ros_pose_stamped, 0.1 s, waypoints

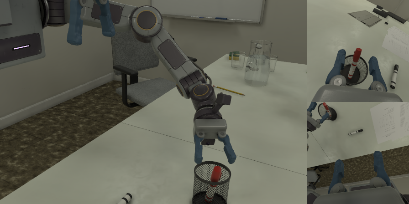R 368 3 410, 0 0 -100, 0 -100 0, 72. L 553 163 138, 48 -78 -40, -85 -53 0, 56. Camera 719 -397 503, -46 80 -39, 86 50 1
right_pose: {position: {x: 0.3679, y: 0.0029, z: 0.4105}, orientation: {x: -1.000, y: 0.000, z: 0.000, w: 0.000}}
right_gripper: {position: 0.0720}
left_pose: {position: {x: 0.5528, y: 0.1631, z: 0.1383}, orientation: {x: 0.731, y: -0.406, z: 0.479, w: 0.266}}
left_gripper: {position: 0.0565}

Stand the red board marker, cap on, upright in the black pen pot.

right_pose: {position: {x: 0.3678, y: 0.0032, z: 0.4105}, orientation: {x: -1.000, y: 0.000, z: 0.000, w: 0.000}}
left_pose: {position: {x: 0.5340, y: 0.1927, z: 0.1879}, orientation: {x: 0.732, y: -0.406, z: 0.478, w: 0.267}}
left_gripper: {position: 0.0716}
